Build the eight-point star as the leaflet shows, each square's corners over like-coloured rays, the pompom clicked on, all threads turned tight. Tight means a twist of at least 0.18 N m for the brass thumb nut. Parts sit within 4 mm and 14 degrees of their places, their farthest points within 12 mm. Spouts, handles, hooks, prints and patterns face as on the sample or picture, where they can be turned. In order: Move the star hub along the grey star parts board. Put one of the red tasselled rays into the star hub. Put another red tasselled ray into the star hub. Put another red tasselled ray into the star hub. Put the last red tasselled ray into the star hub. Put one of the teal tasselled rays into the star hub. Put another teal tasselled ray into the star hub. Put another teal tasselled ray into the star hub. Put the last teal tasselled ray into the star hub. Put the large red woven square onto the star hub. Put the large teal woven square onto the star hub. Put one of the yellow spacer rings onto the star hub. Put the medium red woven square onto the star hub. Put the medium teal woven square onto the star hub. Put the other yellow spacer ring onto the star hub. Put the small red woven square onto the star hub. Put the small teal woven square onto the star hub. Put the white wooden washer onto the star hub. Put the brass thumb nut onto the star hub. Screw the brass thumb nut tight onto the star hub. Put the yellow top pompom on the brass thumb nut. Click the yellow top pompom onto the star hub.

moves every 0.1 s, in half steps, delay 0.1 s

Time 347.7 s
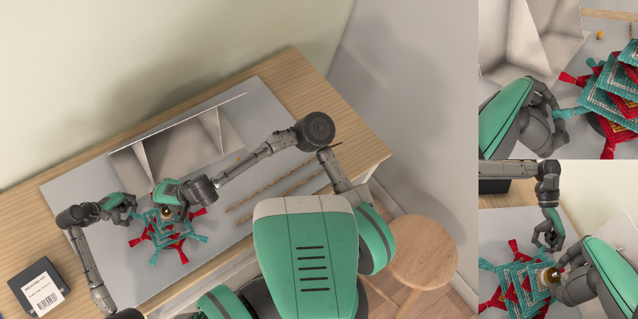C561 R477821381501600499408501538009t510530624i515564625m507545563r490543556l478542551e571769417 L449853390556582485474500403006t518468606i518439608m507455565r490459558l479459552e453834303

R500496500499518502500
R500496500500516500500t512523492
R501498498500516500500
R499498496500514500500
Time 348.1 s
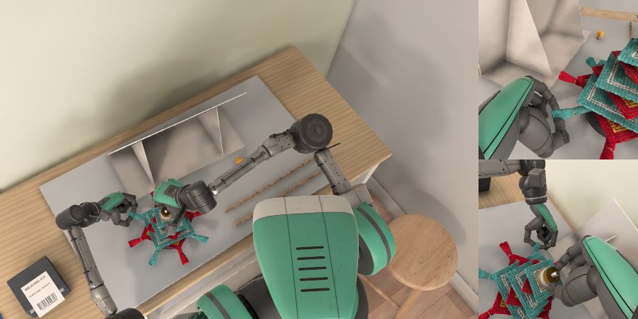C561 R477821381500600500416500554009t512530624i515565625m507545563r490543556l478542551e569768415 L449853390556582485474500403006t518468606i518439608m507455564r490458557l478458552e453834303

R497500497500510500500t504520493
hold
hold
Rt504518493
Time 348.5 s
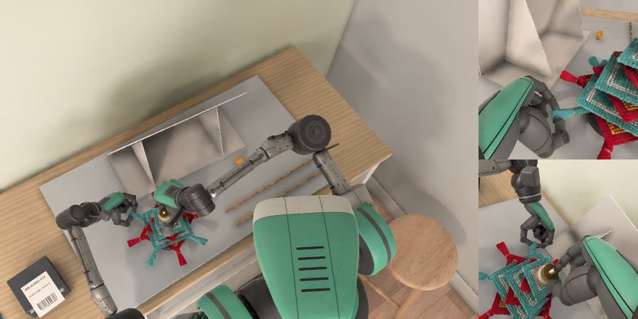C561 R477820380500600500421501561006t517533623i515563624m507545563r490543556l478542551e567767414 L449853390556582485474500403006t518468606i518439608m507455564r490458557l478458551e453834303

R499500497t502509497i501492498
R499498497t500499500i500501500
hold
Rt501499500i500502500
Ri500502500
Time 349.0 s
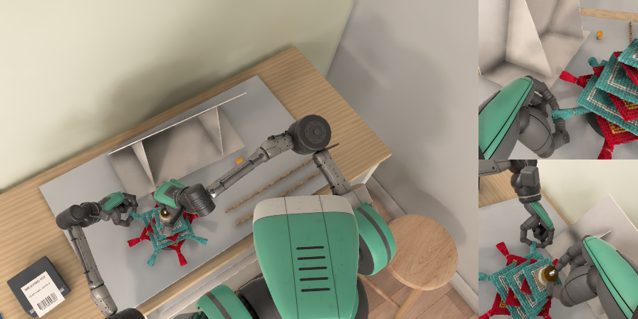C561 R477820380500600500421501561010t516530624i515564625m507545563r490543556l478542551e567767414 L450853390556582485474500403006t518468606i518440608m507455564r490458557l478458551e453834303

Rt502499500i500503500
R499486497t501493500i500508501m500499505r500499502l500499503
R500472494t500492500m500499506r500498506
R499466491i500503500m500500506r500499504l501497504
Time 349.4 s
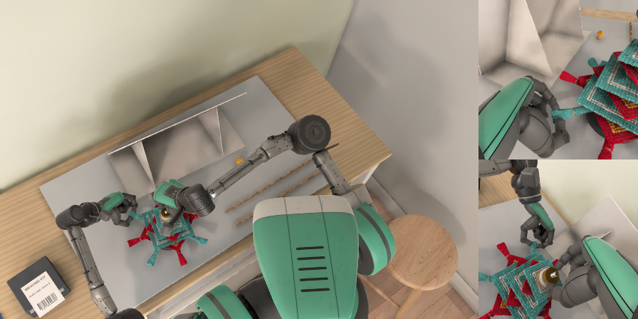C561 R477820380500600500421501561014t516527624i515568625m507545563r490543556l478542551e567767414 L449853390556582485474500403006t518468606i518440608m507455564r490458557l478458551e453834303

R500468494t499498500m499500506l501499504
R499478496t499500500m499500505r500498504l500500503
Ri500501500l500500503
Rm500500502
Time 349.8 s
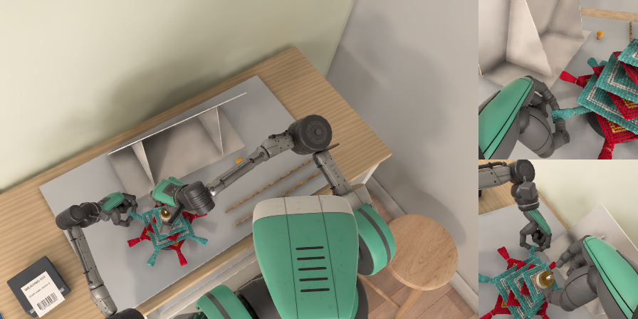C561 R476813379500600500421500561023t516520624i515573625m506543572r490541562l479539557e567765413 L449853390556582485474500403006t518468606i518440608m507455564r490458557l478458551e453834303

Rr500500502l500500502
hold
Rt500497501i500504501m500500504
Rt499487502i501511502m499504521l501500500
Rt500476501i503523501m498525543
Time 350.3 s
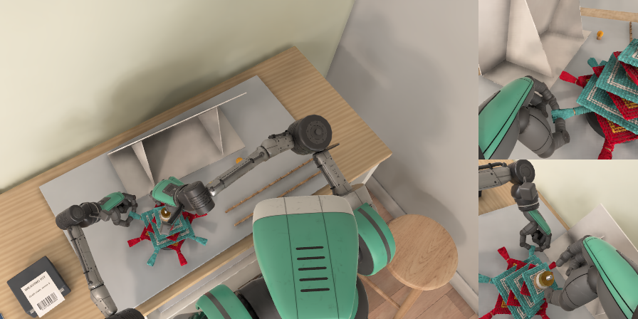C561 R476813379500600500421501561026t515518625i515577626m506543577r490540565l478539559e567765413 L449853390556582485474500403006t518468606i518440608m507455564r490458557l478458551e453834303

Rt500473498i507525499m499548544 Lt499499500i501505497
Rt500481497i505517498m500557527r500501501
Ri505509497m502536507
Rm502519500
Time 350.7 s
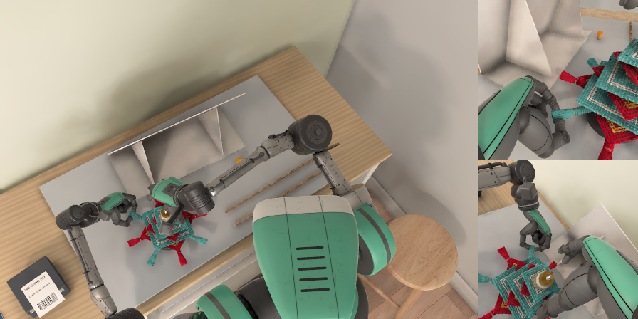C561 R476813379500600500421501561088t515491624i521602625m504588625r490540566l479539559e567765413 L449853390556582485474500403006t518468607i518440608m507455564r490458557l478458551e453834303

hold
hold
hold
R500500500500494500500t500507501i501500500m500497500
R500500500500484500500t500512501i501494500m500492500
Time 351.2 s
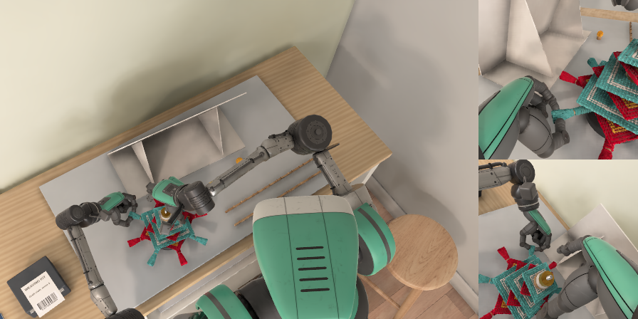C561 R476813379500600500421501561096t515488623i523602626m506606625r490540566l479539559e567765413 L449853390556582485474500403006t518468607i518440608m507455564r490458557l478458551e453834303

R501500503500468500500t500515501i500491500m500488500e520506517
R501500503500456500500t500512500i500492499m500488500
R501500503500448500500t500512500i500492499m500488500
R500500500500444500500t500513500i500490500m500488500
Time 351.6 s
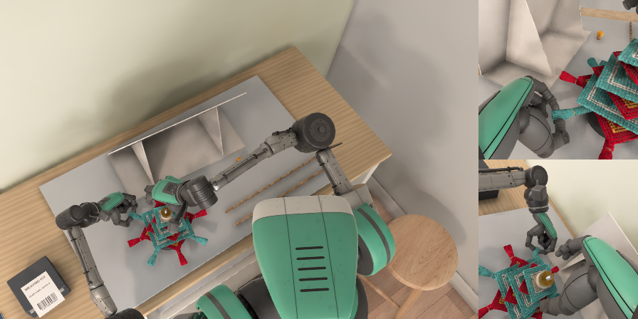C561 R476814379500600500412500548078t515502624i524593626m506596625r490540566l479539559e570766416 L449853390556582485474500403006t518468607i518440608m507455564r490458557l478458551e453834303

R500500500500442500500t500512500i500489500m500488500
R499502502500442500500t500505500i500488500m500488500
R499502502500442500500t500502500i500495500m500495500
R500502500500444500500t500502500i500495500m500495500
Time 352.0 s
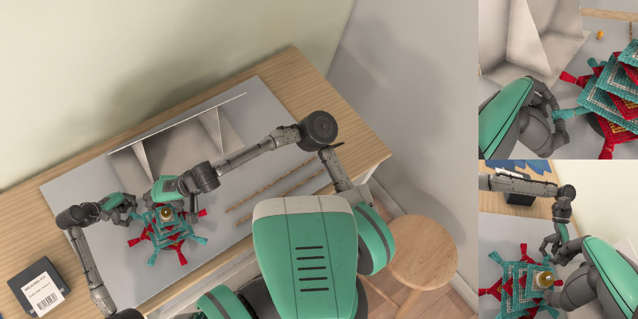C561 R476814379500600500401500510050t515516624i524581626m506581625r490540566l479539559e574774421 L449853390556582485474500403006t518468607i518440608m507455564r490458557l478458551e453834303

R502500501500444500500t500501500i500499500m500499500e501534511
R501500503500442500500t501508499i500494499m500495499r500500498l500500499
R499502502498442499500t500501500i500499500m500499500r500500499l500499500
R498502499498442499500t500508499i500495499m500495499r500500499l500500499
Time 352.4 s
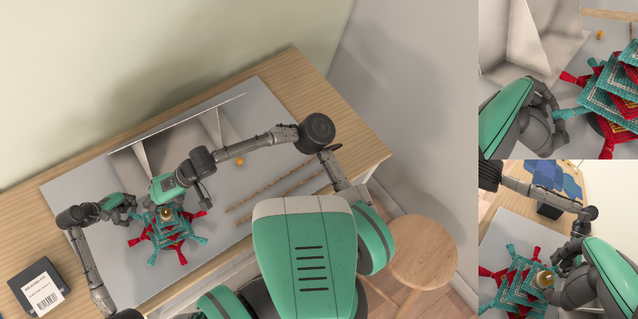C561 R476814379500600500406500466040t515519624i524574625m506575625r490540566l479539559e574781423 L449853390556582485474500403006t518468607i518440608m507455564r490458557l478458551e452835303

R501502498500444500500t500498500i500502500m500501500r500500501l500500501
R501502498500448500500e474518488
R501502498500460500500
R500500500500474500500
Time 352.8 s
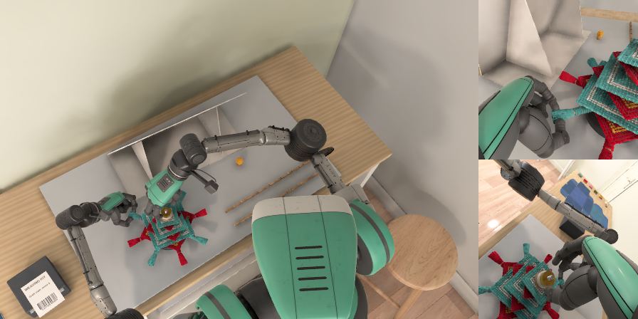C561 R476814379500600500426500433037t515521624i524574625m506573625r490540566l479539559e569788422 L449853390556582485474500403006t518468607i518440608m507455564r490458557l478458551e452834303

hold
hold
hold
R500510500502500501500t500501500i500498500m500498500
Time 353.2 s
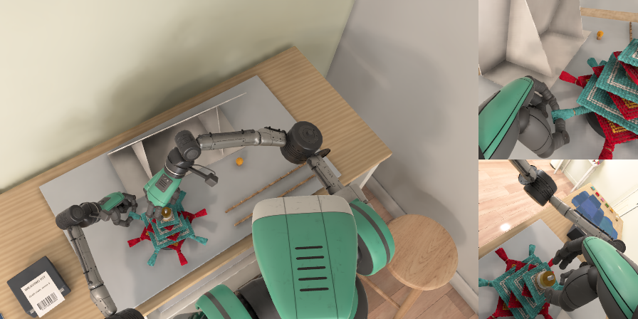C561 R476814379500600499434499425039t515520624i524575625m506574625r490540566l479539560e567788421 L449853390556582485474500403006t518468607i518440608m507455564r490458557l478458551e453834303

R500522500t500505500
R500530500503498499500t501517497i499493499m500493498r500500498l500500498
R500528500t500503500i500497500m500497500r499500500l501500500
R500518500t499501501i500497501m500497501l500500501
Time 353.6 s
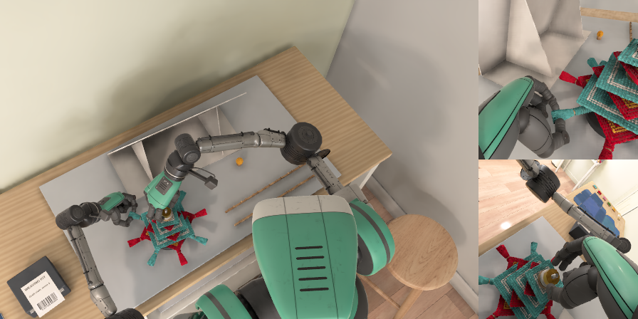C561 R476819380500600501435501424025t516530623i523570625m506569624r490540565l479539559e567790421 L449853390556582485474500403006t518468607i518440608m507455564r490458557l478458551e453834303

Rt499494502i501498501m500498502r500500501l500500501
Ri500496500m500496500
Rt500498500i500494500m500495500
Ri500494500m500495500 Lt500498498
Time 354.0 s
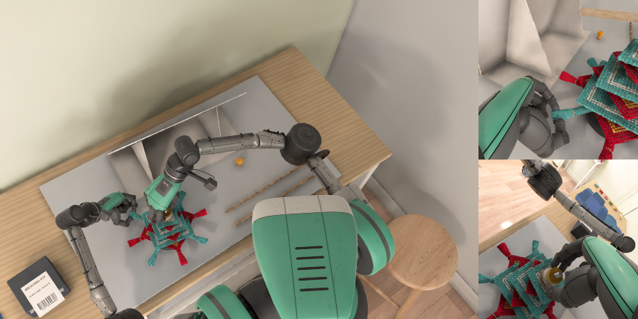C561 R476820380500600501435501424027t515524625i524567625m506566625r490540566l479539560e567791421 L449853390556582485474500403006t518468607i518440608m507455564r490458557l478458551e453834303

Rt500505499i500498499m500499499
Rt502520495i499492497m500493496r500500498l500500498
R502500501t503532488i498486494m499486493r500500497l501500497
Rt504537484i497482493m499483492r500500497
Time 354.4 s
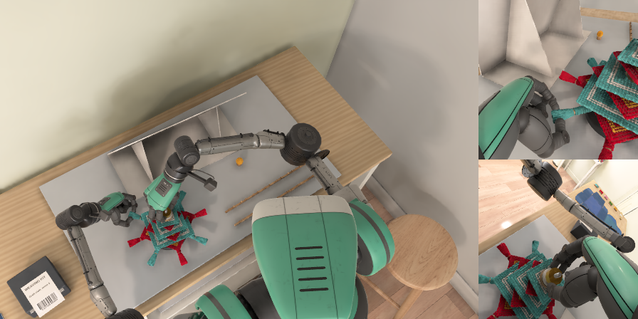C561 R476820380500600501435501424021t515529624i524564625m506564625r490540565l478539559e567791421 L449853390556582485474500403006t518468606i518440608m507455564r490458557l478458551e453834303

Rt505535484i497482493r500500497l501501497
Rt505528489i497484495m500486494r500500497
Rt504524491i498486495m500488495r500500497l500500498
Rr500500497l500500498
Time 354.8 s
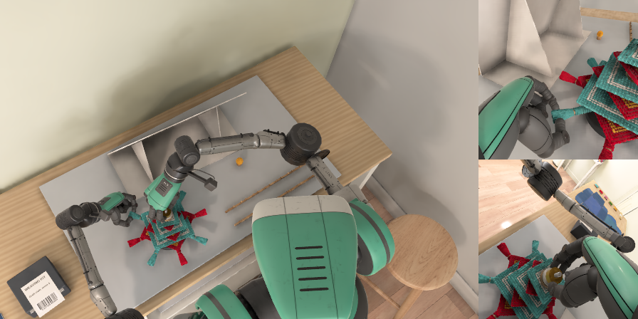C561 R476820380500600501435501424019t514530624i524564625m506564624r490540561l479540555e567791421 L449853390556582485474500403006t518468606i518440608m507455564r490458557l478458551e453834303

Ri498486495l500500498
Rt504525491r500501497l500501498
hold
hold
R501498498t505525491r499501499l500501499
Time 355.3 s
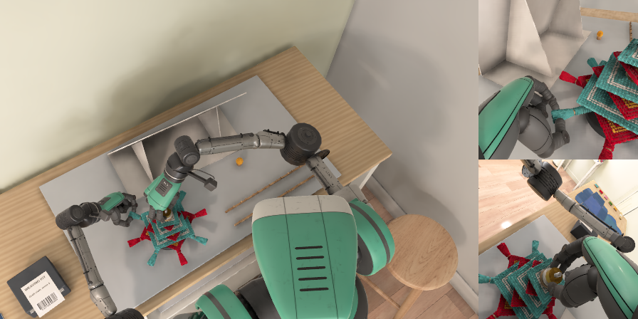C561 R476820380500600501435501424019t514530624i524564625m507564624r490541557l479541552e567791421 L449853390556582485474500403006t518468606i518440608m507455564r490458557l478458551e453834303

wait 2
R501498498500518500500r500501499l500500499
R501498498500534500500
R503496499499544502500t506527489m499487495r500501499
R501496498499544502500t507531487i497484495m499485494e524474510
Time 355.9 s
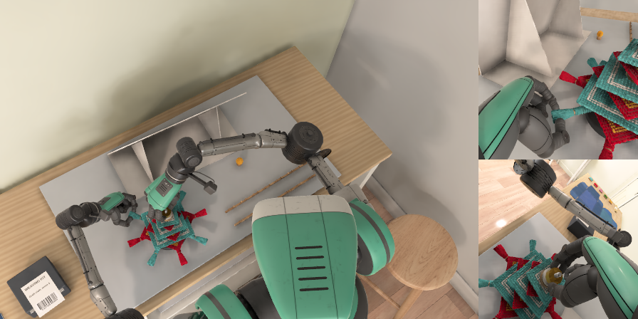C561 R476820379501600501427501432019t513529624i524563625m507564624r490542556l478542551e569790422 L449853390556582485474500403006t518468606i518440608m507455564r490458557l478458551e453834303

R500496500500544500500t508534485i497483494m499483492
R499496502500542500500t507536484m498481492
R499498502500534500500t507535484m498481491
R499498504501522503500m498480491
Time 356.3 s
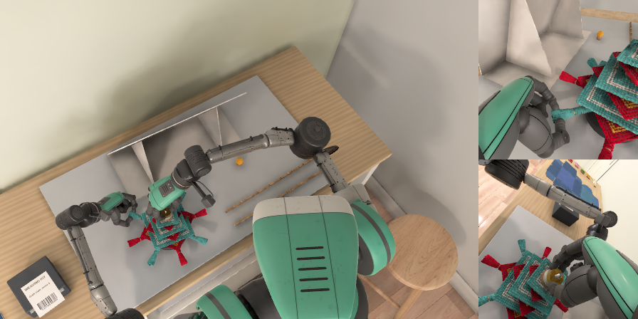C561 R476820379501600500410501456018t513530624i524561625m507565625r490543556l478542551e573785424 L449853390556582485474500403006t518468606i518440608m507455564r490458557l478458551e453834303

R499498504502516501500
R498496506500516500500
R499498504500516500500 Li501506497
R500496506500516500500
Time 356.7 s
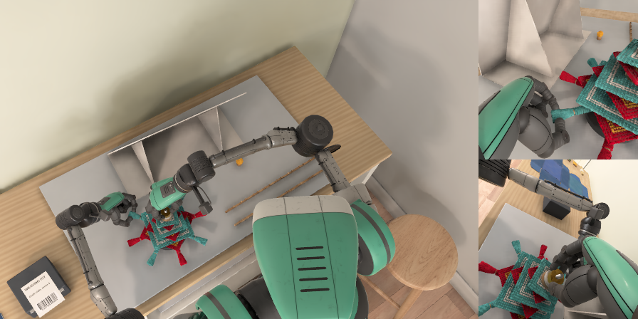C561 R476820378500600500405500468017t513530624i524560624m505565625r490543556l478542551e574783424 L449853390556582485474500403006t518468606i518439608m507455564r490458557l478458551e453834303

Re503486499 Lt499497499i501507497
Lt500496498i502508496m500500499r500499499
R499498504502502501500 Lt500495498i502509495
Rt510535484m500479490 Lt500494498
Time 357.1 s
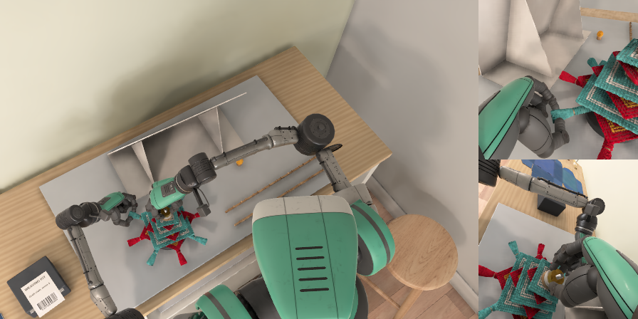C561 R476820379500600500403500474017t513530623i524560624m505565625r490543556l478542551e574782424 L449853390556582485474500403006t518468606i518439608m507455564r490457557l478458551e453834303

Lt500493497i501510494
hold
Li502510494
R499496502500504500500 Lt500497499i501507497m500499499l500500499
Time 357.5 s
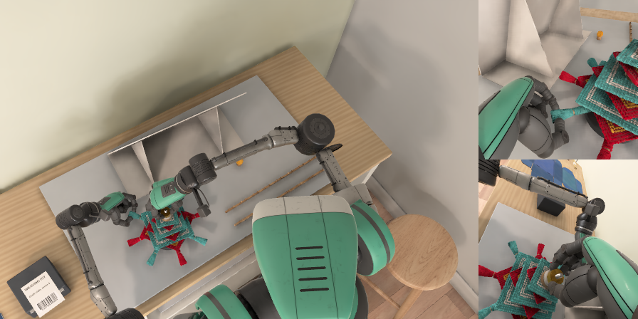C561 R476820379500600500403500475017t515531624i525561625m503564625r490543556l478542551e574781424 L449853390556582485474500403005t517468606i518439608m507455563r490457556l478458551e453834303

R499496502500510500500 Lt500499499i501506497m500499500
R499496502500518500500
R500496500500522500500 Lt500498499m500500501l501500500
R500500500500492500500t508534484i496484493
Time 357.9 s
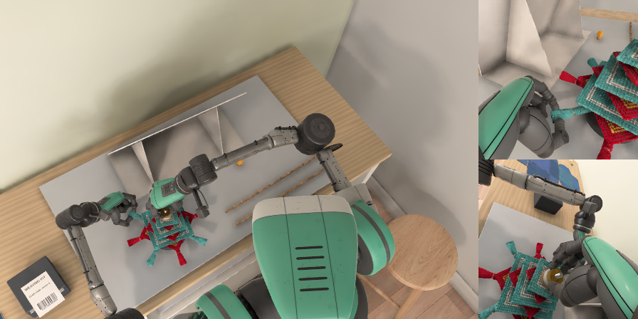C561 R476820379500600500402500480016t514531623i525561625m503564625r490543556l478542551e575781423 L449853390556582485474500403006t517468606i518439608m507455563r490457556l478458550e453834303

hold
hold
hold
hold
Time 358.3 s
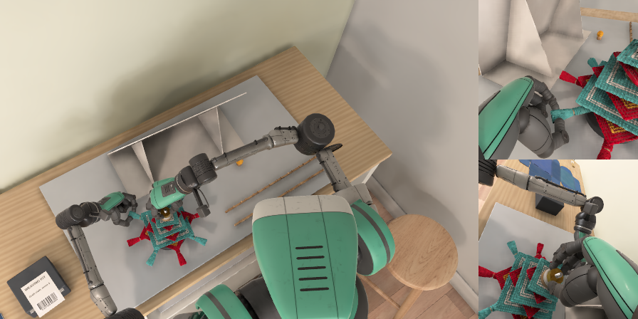C561 R476820379500600500403500476016t515531623i525561625m503563625r490543556l478542551e575782424 L449853390556582485474500403006t517468606i518439608m507455563r490457556l478458551e453834303

R501498498500512500500
R501498498500524500500 Li502507496
R501498498500528500500 Li501506496
R500498500500528500500
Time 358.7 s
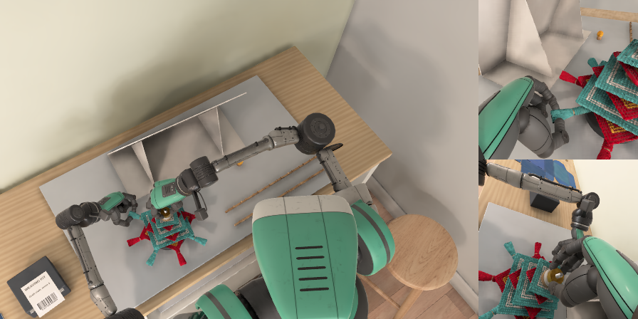C561 R476821378500600500401500486016t513531623i525561624m503564625r490543556l478542551e575780423 L449853390556582485474500403006t517468606i518439608m507455563r490457556l478458551e453834303

R500496500500528500500 Li501507496
R500496500502528501500e497474491 Lt501497499i502508496
R499496502502522501500 Lt501496498i502509495
R499496502500516500500t514533484m502479489 Lt501494498i502510495
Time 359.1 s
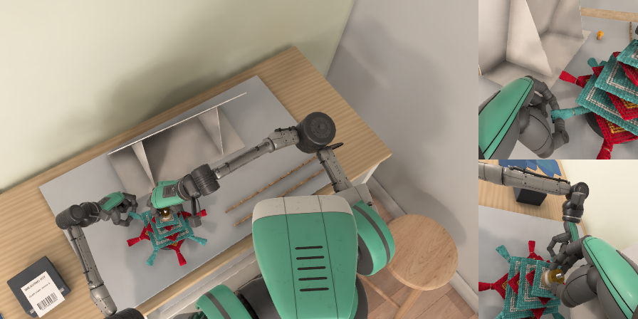C561 R476821378500600500400500504015t509532623i525560624m503565625r490543556l478542551e574777422 L449853390556582485474500403006t518468606i519439608m507455563r490457556l478458551e453834303

R499496502500512500500 Lt501493497i502510494
R499496502500510500500
R499496502500510500500t516534484i496485494m502478489 Li501510494
R501496503500512500500
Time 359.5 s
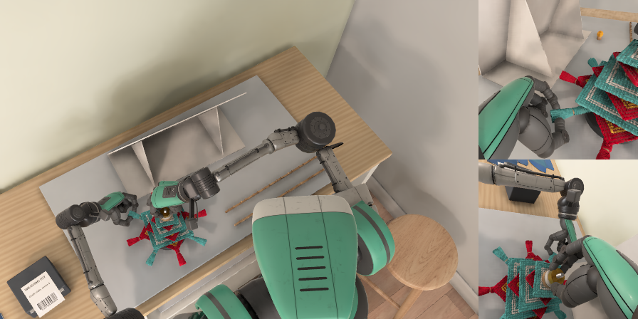C561 R476821378500600500401500511015t509532623i525559624m504565625r490543556l478542551e573775421 L449853390556582485474500403005t518467606i520440608m507455563r490457556l478458551e453834303

hold
Rt517534484i495483493
hold
hold
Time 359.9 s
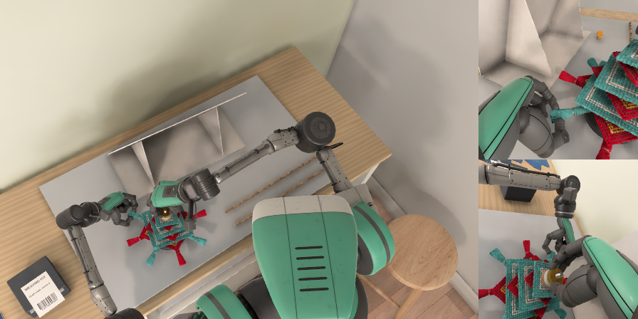C561 R476821378500600500401500515017t510531623i525561625m507566625r490543556l478542551e573775421 L449853390556582485474500403005t518467606i518440607m507455563r490457556l478458551e453834303

Rt518534483i494482492
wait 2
R502498501501490498500t510519494i498491496m499488495 Lt500497499i501505498
R502498501501480498500t500501500i501500500m500499500 Lt500501500i500501500
R502498501500476500500t500499500i501500500m500501500 L500498500i500499500
R500498500500480500500i500501500m501501500 L500498500t500502500i500498500
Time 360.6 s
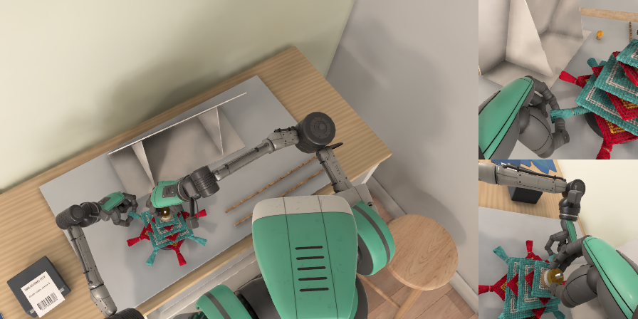C561 R476820378500600500400500505020t510530624i525562625m507567626r490543556l478542551e573776421 L449853390556582485474500403006t518468606i518439608m507455563r490457556l478458551e453834303

R501500503500488500500t500499500i500502500m501501500 Lt500502500i500498499
R501498503t500498500i500502500m500502500 L500496500t500503501i500497500
R501488503t502491500i500509500m499508499r500500503l500499503 L496488501t499508500i499492500m500501504r500502504l500501503
R501474503t503490500i499512500m499510499r500499504 L491476503t499509501i499491500m500500506r500501503
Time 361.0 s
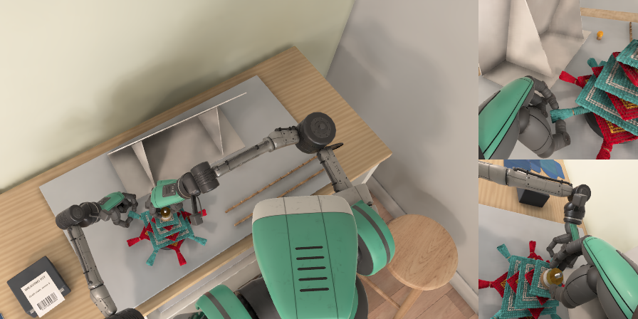C561 R476820379500600500400500498025t510527624i526565625m507570626r490543556l478542551e574778422 L449853390556582485474500403011t518471607i518436608m507455563r490457556l478458551e453834303

R502458501t504493501i498510500m499505500r500498507l501498506e504478495 L482456505i499493500m500500506r500502507l501502506
R501450498i499504500m500499500 L478442504t499502500m500500506r500501504l500501503
R500452500i499500500m500497500r500500504l500500503 L478446504m500501505r500500504
R500464500i500499500r500500502l500500502 L485464502r500500502l500500502
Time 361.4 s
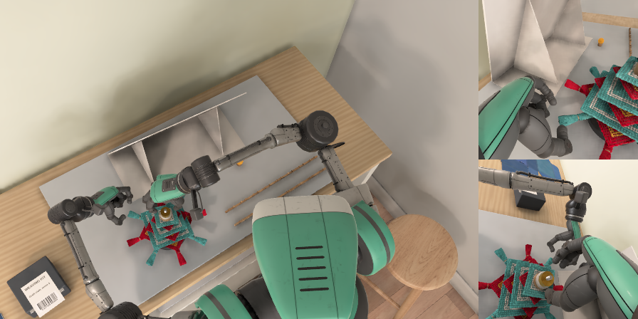C561 R476813379500600500400500498042t514519624i524576625m506576625r490541563l478539557e575774421 L446845391556582485474500403023t517479607i517428608m507455570r490459562l479460556e451831306

R500480500t501501500r500500502 L493482502r500500502
Lr500500502
Rr500500501l501500501 Lr500500502l500500502
Lr500501501
hold
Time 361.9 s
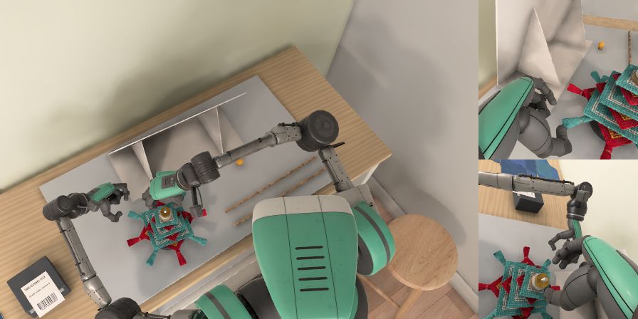C561 R476808379500600500400500498040t515519625i524575625m507575625r490541565l479539559e574773421 L444840391556582485474500403022t516479607i517428608m507456574r490459566l478460559e450828308

Rt500497501i499504502m499495498 Lm500500501
Rt500487501i497514502m498483488
Rt500477500i494524500m499471468
Rt500474498i493524497m500476459
Rt500481497i494516496m501488465
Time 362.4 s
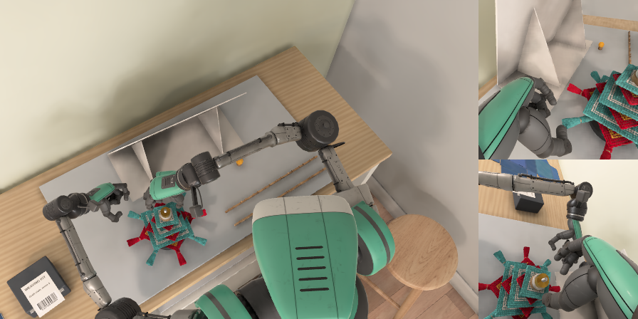C561 R476808379500600500400500498050t515507626i521590627m505555610r490541566l479539559e574773421 L444840391556582485474500403022t516479607i517427608m507456574r490460566l478460559e450828308

Ri497507498
Rm501500492
hold
Rm500500499
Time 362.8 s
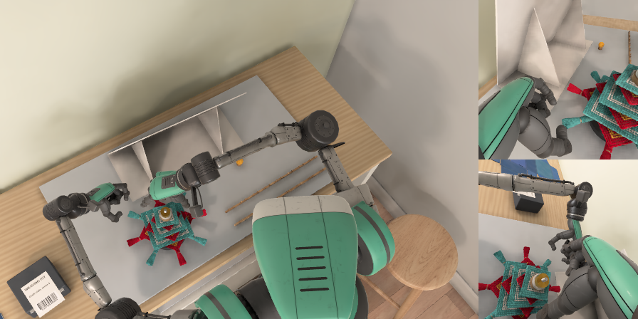C561 R476808379500600500400500498071t515489623i515606624m506543576r490541566l479539559e574773421 L444840391556582485474500403022t516479607i517428608m507456574r490460566l478460559e450828308

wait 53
R510504509t500511502i499495502 L498498499
R520512523t500516501i499489502 L498498499501500503500
R539524548t500516497i500488501 L496496499501500504500
R556534568500498500500t500512492i500491500e572528537 L494494498500498506500
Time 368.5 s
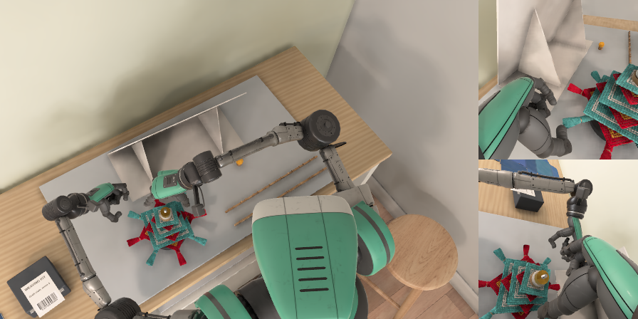C561 R478809381500600500400500498059t515497624i515599626m506543574r490541566l479539559e576774422 L444840391555582486474500403022t516479607i517427608m507456574r490460566l478460559e450828308

R570540583t501512484i500495498e591534539 L492492498501498509500
R577546589498496499500t501509486i500493490e597534532 L490490497503498511500
R579546594t501510490i501489483 L487488496504496514500
R579550594501496498500t500504496i501490484 L485488495503496516500
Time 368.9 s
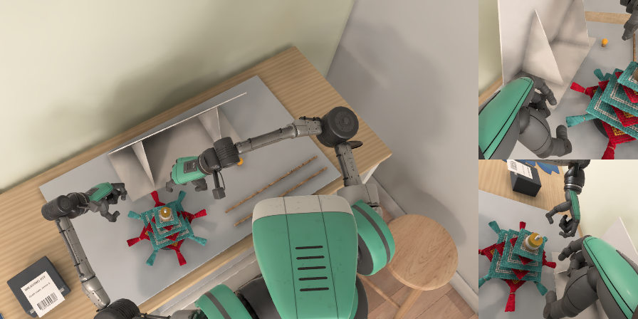C561 R491817397499600500400499496036t516514610i515587623m506543574r490541566l479539559e594780429 L442839391550585487476500403022t516479607i517427608m507456574r490460566l478460559e449827307

R579546594t500504499i501491491 L481486494505496518500
R580548592501498498500t500506499i500497502m500500499 L481486494504496520500
R580548592501498498500t500501500i500501499m501500500e590532493 L481486494504496520500
R579548594i501497498m501500500e579524487 L483486495503496518500
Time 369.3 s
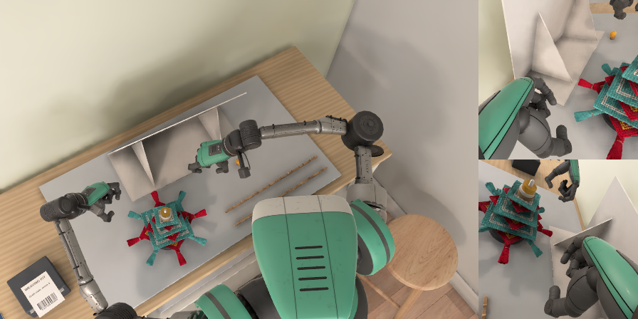C561 R507827416500600500400500495023t516521606i516575609m506543574r490541566l479539559e614789432 L438837390540591491479500402022t516479607i517427608m507456574r490460566l478460559e448826304

R578546594501496498500t500505499i502488495m500500498r500500499l500500499 L485488495503496516500
R577550589t500499500i500498500m499500500r500499501l500500501 L489492496503498511500
R563550574t501505499i501496499r500499500l501500500 L489494496501498509500
R548552555500498500500t500497501i499505501r500500501l500500501 L492494498502498507500
